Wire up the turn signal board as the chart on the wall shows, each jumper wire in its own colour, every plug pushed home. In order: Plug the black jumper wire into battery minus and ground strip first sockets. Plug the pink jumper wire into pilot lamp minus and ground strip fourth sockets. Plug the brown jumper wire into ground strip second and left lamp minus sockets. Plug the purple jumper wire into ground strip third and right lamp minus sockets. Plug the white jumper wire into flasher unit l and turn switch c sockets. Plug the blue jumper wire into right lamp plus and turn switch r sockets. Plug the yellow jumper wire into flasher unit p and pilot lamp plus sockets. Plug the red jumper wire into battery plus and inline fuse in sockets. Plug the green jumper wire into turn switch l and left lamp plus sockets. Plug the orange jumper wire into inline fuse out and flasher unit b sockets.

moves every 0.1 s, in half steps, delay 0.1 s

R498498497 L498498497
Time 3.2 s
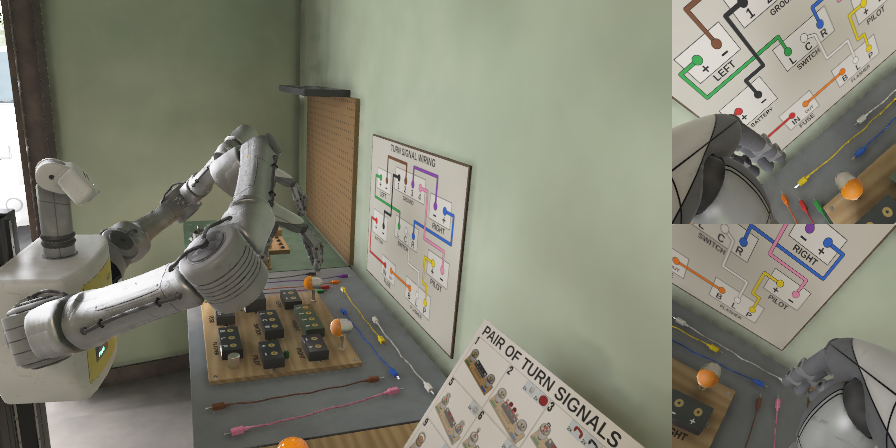C516 R477598527500600500599500514104t509490633i525612635m507613635r489613631e460569439 L463598638500600500401500486104t509510633i525388635m507387635r489387631e379602672

Li499500500m500502500
Li497500500m499521498r499511501
Li494500500m498547484r499545493
Li493500500m500558458r500563468
Lm501541454r501553444
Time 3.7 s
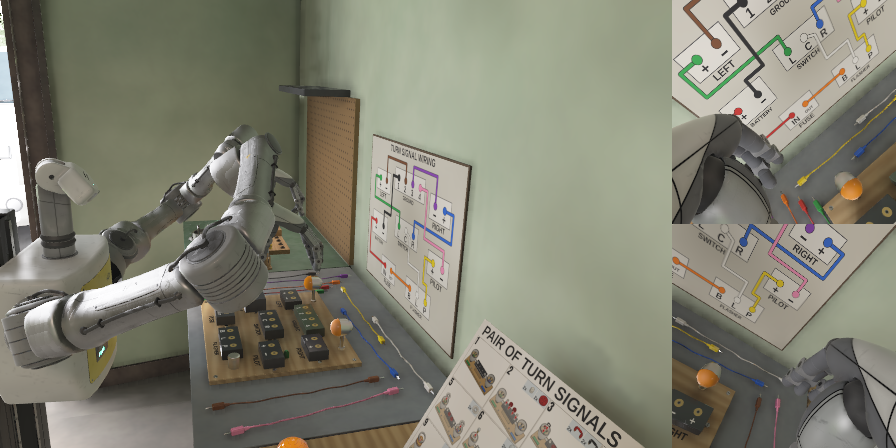C516 R477598527500600500599500514104t509490633i525612635m507613635r489613631e460569439 L463598638500600500401500486082t509510633i519388634m505436617r487433622e379602672

Lm502517467r502524450
hold
Lm500501493r500500492
Lr500500498
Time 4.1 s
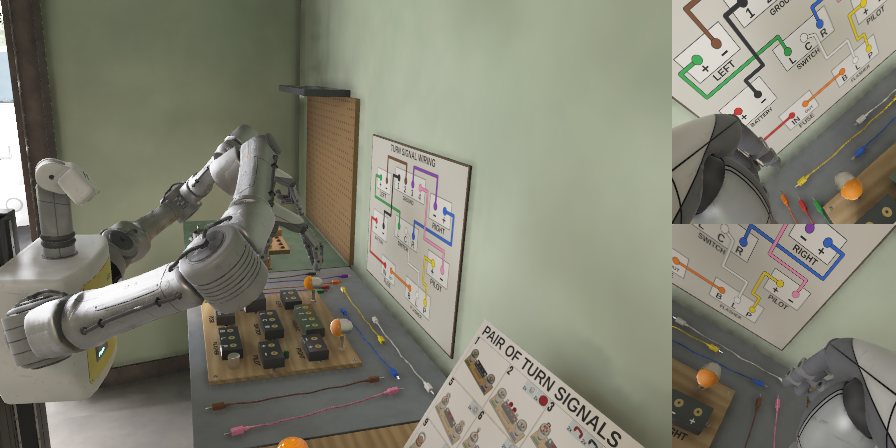C516 R477598527500600500599500514104t509490633i525612635m507613635r489613631e460569439 L463598638500600500401500486073t509510633i517389635m507453583r489457573e379602672

Ri499500500m500498500 Lm500500497
Ri497500500m499479498r500489501
Ri494500500m498453484r499455493
Ri493500499m500442458r499437468
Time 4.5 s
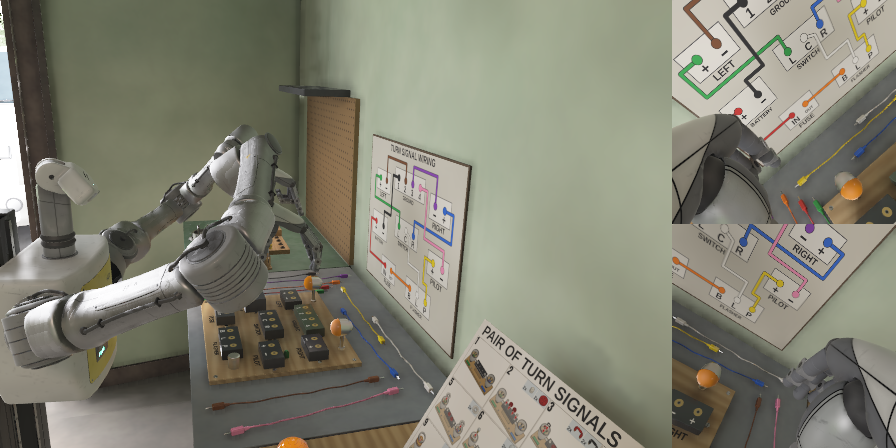C516 R477598527500600500599500514094t509490633i522612635m505588632r488595632e460569439 L463598638500600500401500486073t509510633i517389635m507453581r489457572e379602672

Rm501459454r500447443
Rm502483467r500476450
Rr501495477
Rm500499493r502499493
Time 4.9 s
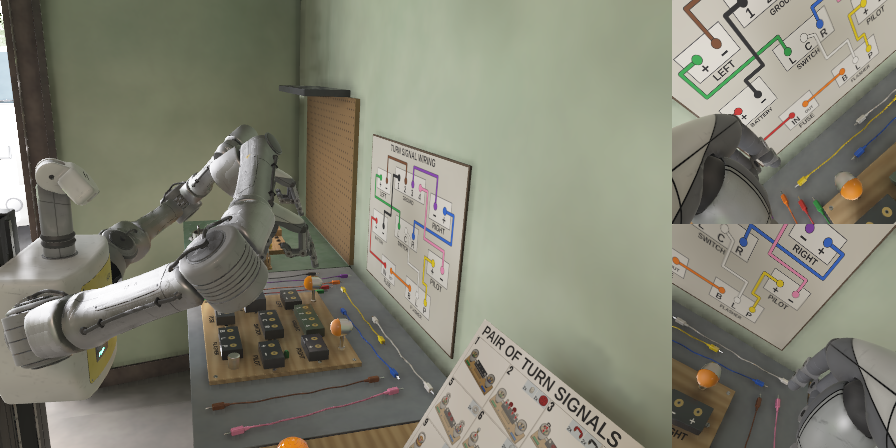C516 R477598527500600500599500514074t509490633i517612634m507547585r488543575e460569439 L463598638500600500401500486073t509510633i517389635m507453581r489457572e379602672

Rm500500495r501500497
hold
R499494498 L499492498
R499486498e501490502 L499486498e504490499
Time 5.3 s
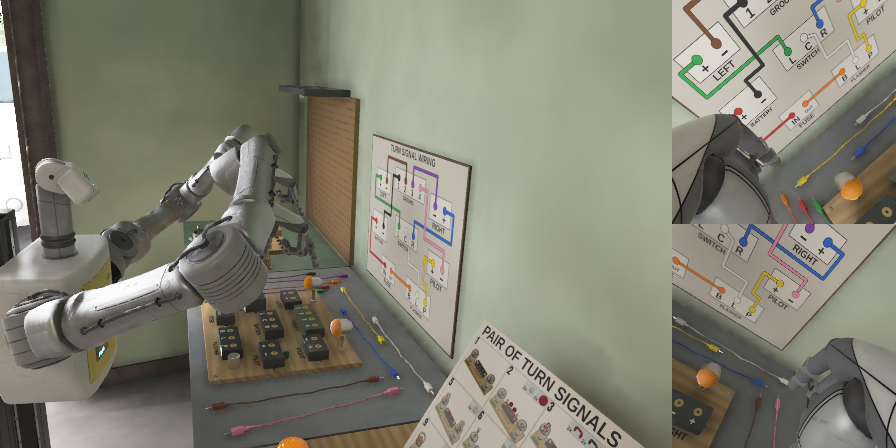C516 R477598527500600500599500514074t509490633i517612634m507547580r489543572e460569439 L463598638500600500401500486073t509510633i517389635m507453581r489457572e379602672

R498478497e503480500 L498476497e503480500
R498470497e503472500 L496468498e503472500
R498464497e503466500 L496462498e503466500
R498456497e501460502 L498456497e503458500
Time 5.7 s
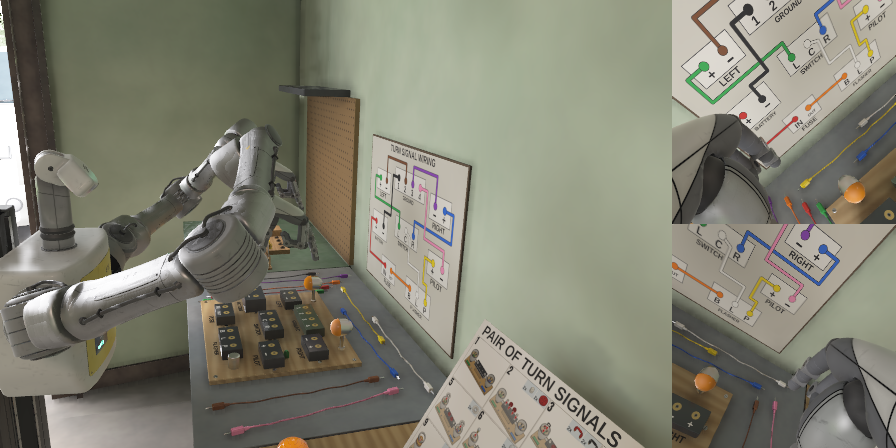C516 R477592527500600500599500514074t509490633i517612634m507547580r489543572e460563439 L463592638500600500401500486073t509510633i517389635m507453581r489457572e379596672

R498448497e500454503 L498448497e506454498
R498442497e498452504 L498440497e510454497
R498446497e500456503 L498446497e510456497
R498454497e501460502 L498454497e506460498
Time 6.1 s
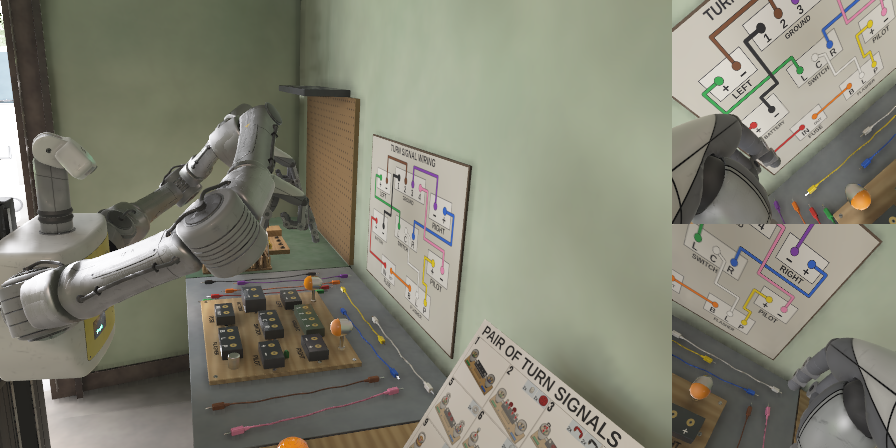C516 R477581526500600500599500514074t509490633i517612634m507547580r489543572e459553439 L463581638500600500401500486073t509510633i517389635m507453581r489457572e380586671

R499458498e501462502 L499458498e504462499
R497460500e501462502 L499458498e504462499
R496460498e503464500 L498460497e503464500
R498458497e503462500 L496456495e504462499
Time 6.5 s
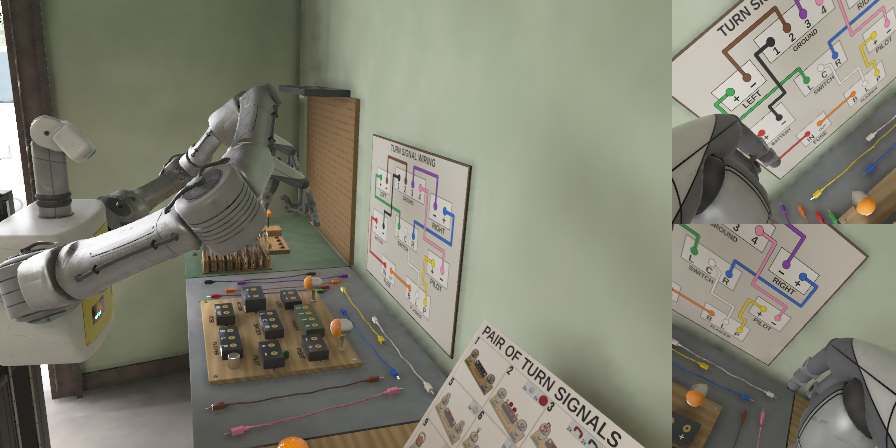C516 R477573527500600500599500514074t509490633i517612634m507547580r489543572e459545439 L463573638500600500401500486073t509510633i517389635m507453581r489457572e380578671

R498458497e503460500 L498456497e504460499
R498456497e501458502 L498454497e504458499
R498456497e501460502 L498456497e504460499
R498456497e501462502 L496456498e504462499
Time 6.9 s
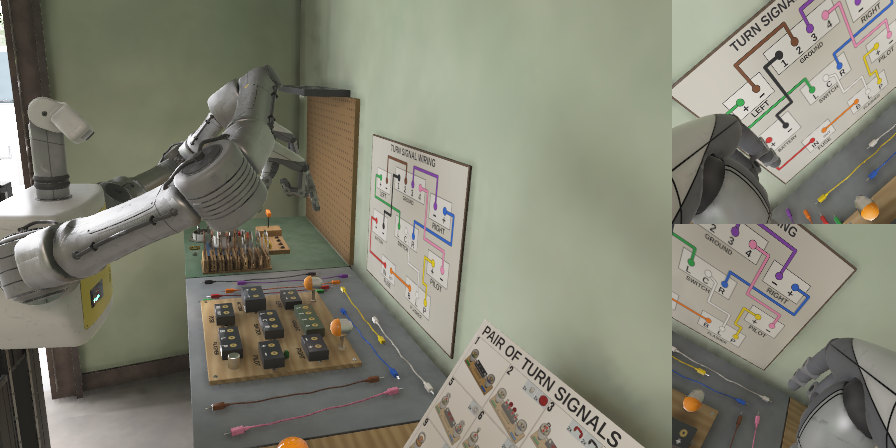C516 R477564527500600500599500514074t509490633i517612634m507547580r489543572e459536439 L463564638500600500401500486073t509510633i517389635m507453581r489457572e380569671

R498458497e501462502 L498458497e504462499
R498458497e501462502 L498458497e504462499
R498458497e501462502 L498458497e504462499
R498458497e501464502 L498458497e504462499
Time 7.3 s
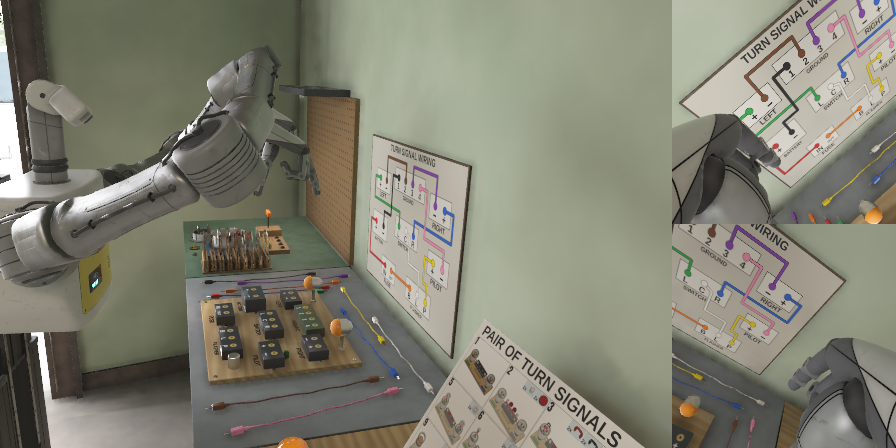C516 R477555527500600500599500514074t509490633i517612634m507547580r489543572e459527439 L463555638500600500401500486073t509510633i517389635m507453581r489457572e380560671

R498462497e503466500 L498460497e504466499
R498462497e503464500 L498460497e504466499
R498458497e503462500 L498458497e504462499
R498454497e501460502 L498454497e504460499
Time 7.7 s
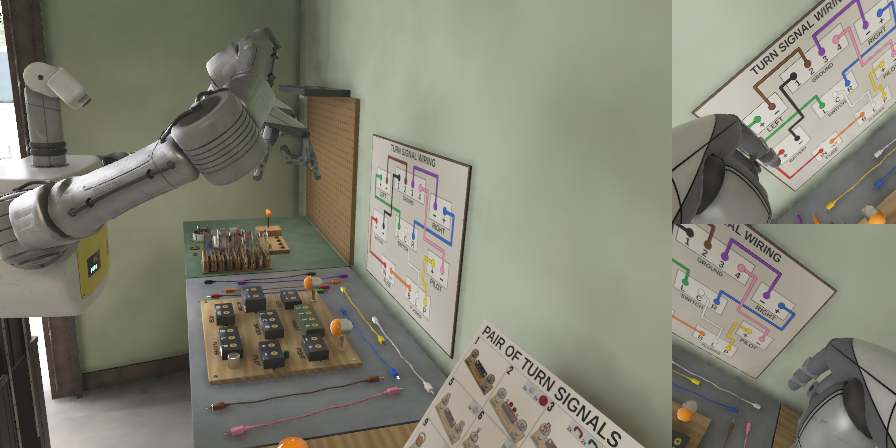C516 R477547527500600500599500514074t509490633i517612634m507547580r489543572e459519439 L463547638500600500401500486073t509510633i517389635m507453581r489457572e380552671

R498458497e501462502 L496456498e504462499
R498462497e501464502 L496460498e504464499
R498464497e504466502 L498462497e504466499
R498458497e504462502 L498458497e504462499
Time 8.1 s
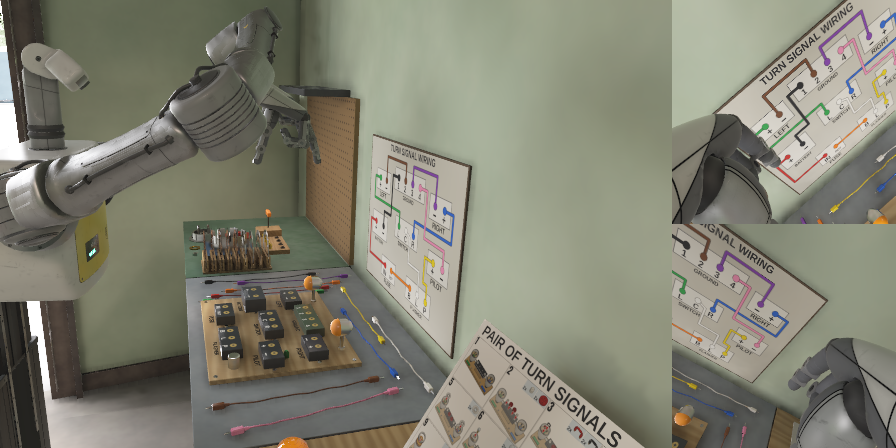C516 R477539527500600500599500514074t509490633i517612634m507547580r489543572e460511439 L463539638500600500401500486073t509510633i517389635m507453581r489457572e380544672

R498452497e501456502 L498452497e506456498
R498452497e501456502 L498452497e506458498
R496454498e501458502 L498454497e504458499
R496458498e502460503 L498456497e504460499
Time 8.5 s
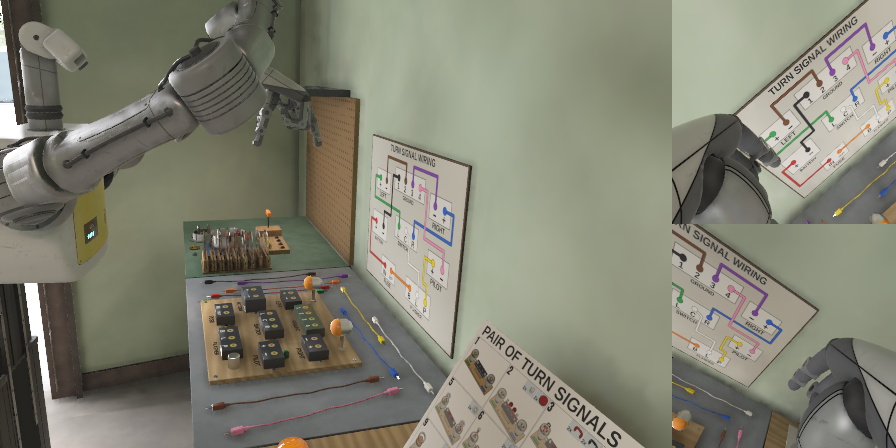C516 R477530527500600500599500514074t509490633i517612634m507547580r489543572e460502439 L463530638500600500401500486073t509510633i517389635m507453581r489457572e380534672

R498458497e503462500 L496456498e504460499
R498460497e503462500 L498460497e503462500
R498466497e504464499 L498466497e500464500
R498474497e503474500 L498474497e501474502
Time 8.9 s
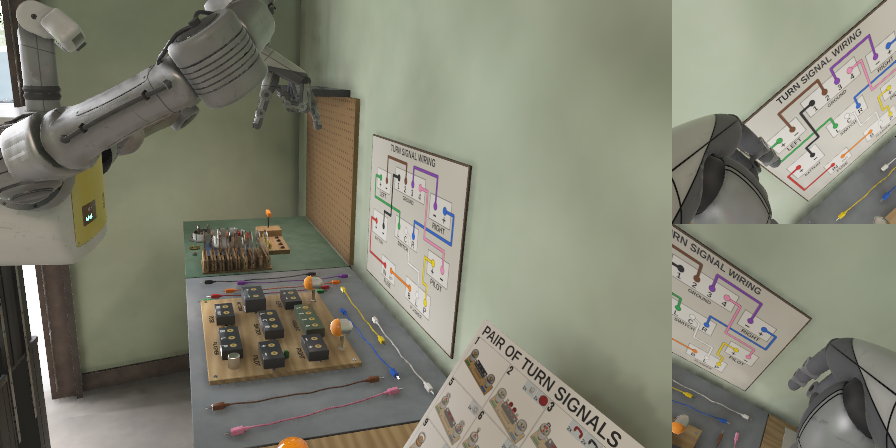C516 R477522527500600500599500514074t509490633i517612634m507547580r489543572e460493439 L463522638500600500401500486073t509510633i517389635m507453581r489457572e379526672

R498482497e503486500 L496482498e504486499
Le504496499
L498494497
hold
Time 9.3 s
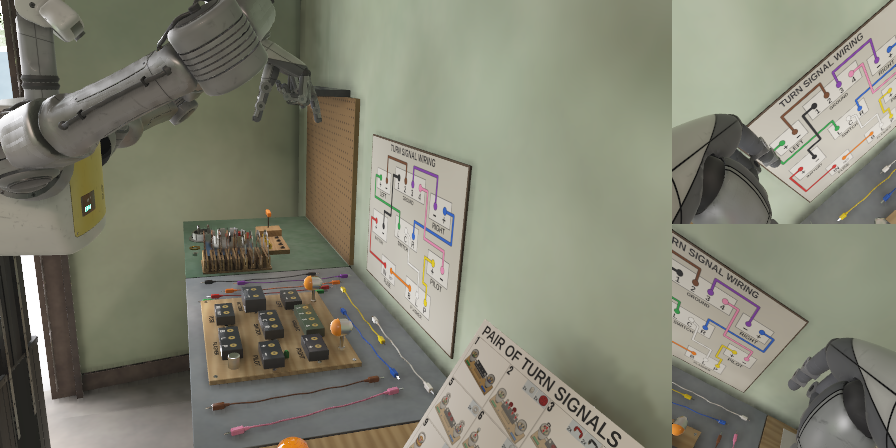C516 R477520527500600500599500514074t509490633i517612634m507547580r489543572e460491439 L463520638500600500401500486073t509510633i517389635m507453581r489457572e379524672

hold
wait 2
B499500501
B494504511
B485510528
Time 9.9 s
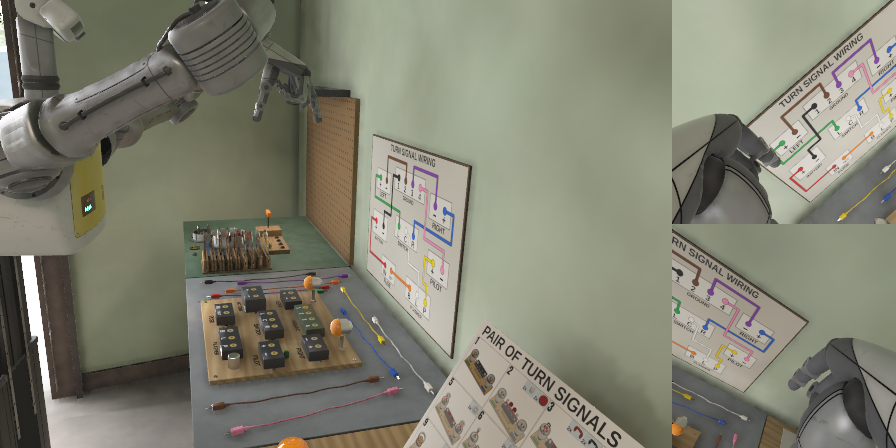C516 R477520527500600500599500514074t509490633i517612634m507547580r489543572e460491441 L463520638500600500401500486073t509510633i517389635m507453581r489457572e376524672

B477515543
B475516546
B479514538
B488508522
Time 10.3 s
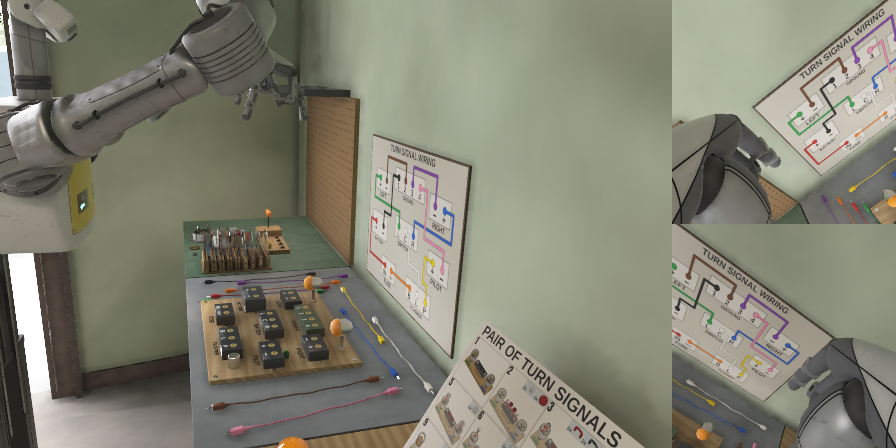C516 R464519547500600500597500526074t509490633i517612634m507547580r489543572e458491459 L437519656500600500403500474073t509510633i517389635m507453581r489457572e347523680

hold
hold
hold
hold
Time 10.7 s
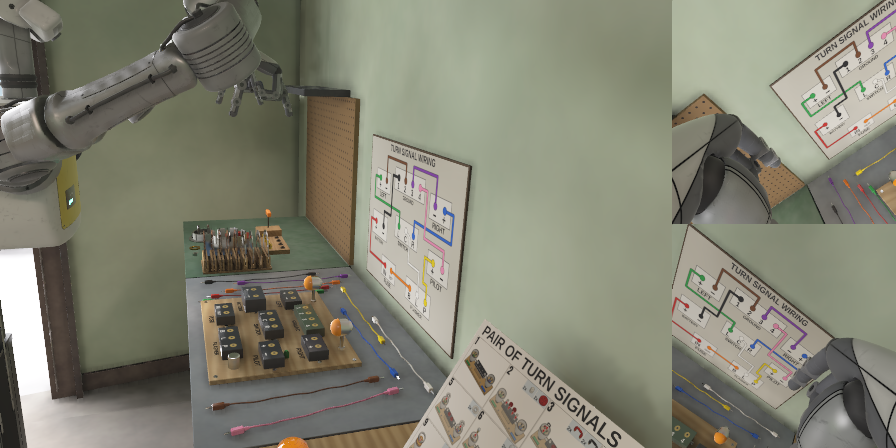C516 R464520549500600500596501528074t509490633i517612634m507547580r489543572e458492460 L434520657500600500404500472073t509510633i517389635m507453581r489457572e346524680

hold
hold
hold
hold
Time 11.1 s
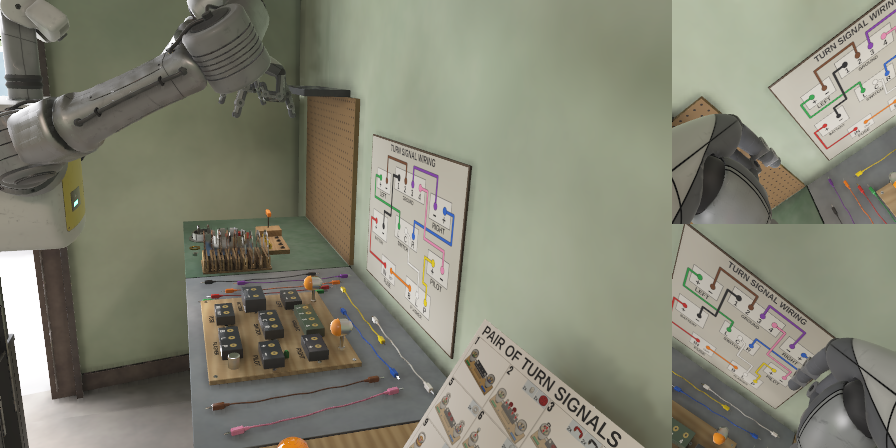C516 R461519551500600500596500528074t509490633i517612634m507547580r489543572e458491461 L432519659500600500404500472073t509510633i517389635m507453581r489457572e344523680

hold
hold
R496498498
hold
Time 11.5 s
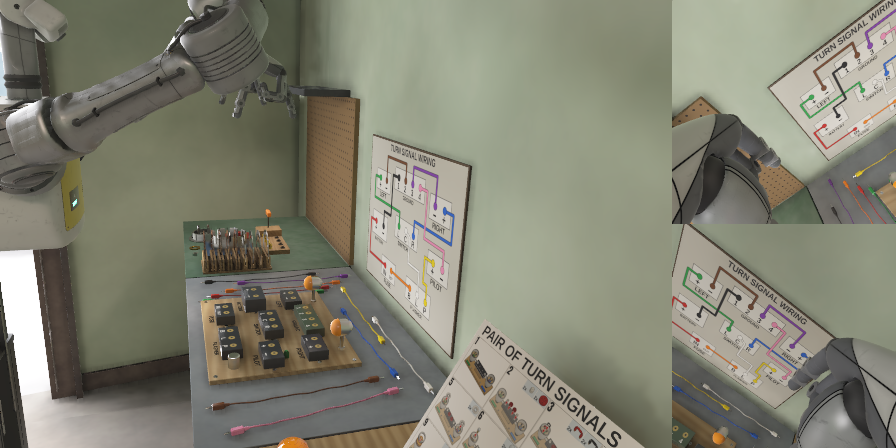C516 R463520550500600500596500528074t509490633i517612634m507547580r489543572e458491461 L434520658500600500404499472073t509510633i517389635m507453581r489457572e345524680

hold
L494498499
hold
R506506491500502503500
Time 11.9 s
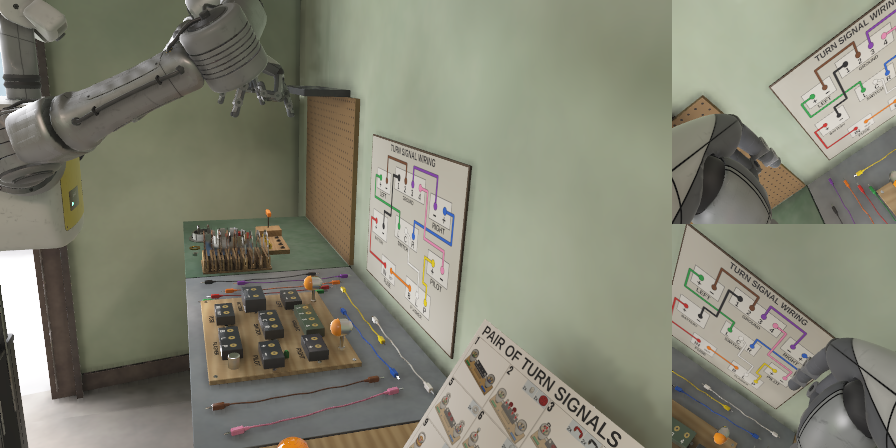C516 R462520551500600500596500528074t509490633i517612634m507547580r489543572e458491461 L432520659500600500404500472073t509510633i517389635m507453581r489457572e344524680

R507522490502512513500
R513548488504528529500e512526499
R521578485504546546500e516540495
R528608477502566560500e520554493
